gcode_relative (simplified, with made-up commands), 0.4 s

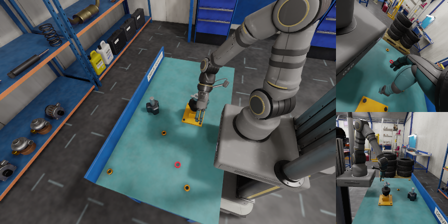R 263 -18 159, -12 2 -99, 17 99 0, 58, tips 12 4 104, 18 75 106, 3 75 105. Base. Camera 266 417 747, 21 -55 -81, -95 -31 -4

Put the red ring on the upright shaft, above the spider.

G91 G1 X20.5 Y83.7 Z-44.2 A0.5 B-2.0 C14.6 S58.2
